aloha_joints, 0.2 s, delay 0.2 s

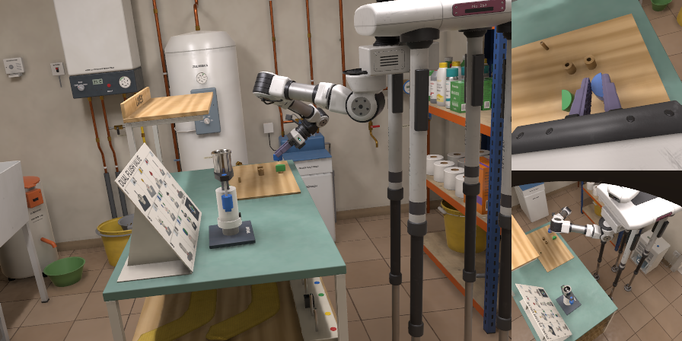R joints 24 103 117 113 121 104 -143, 542 -406 75, 80 9 -59, 10 -100 -1, 17. Torso joints 677. Base. Camera 483 1548 572, 8 -96 -28, -99 -5 -10
[0.412, 1.791, 2.034, 1.971, 2.110, 1.820, -2.496, 0.16, 0.677, 0.000, 0.000, 0.000]

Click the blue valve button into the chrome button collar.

[0.406, 1.801, 2.024, 1.977, 2.102, 1.824, -2.491, 0.07, 0.677, 0.000, 0.000, 0.000]
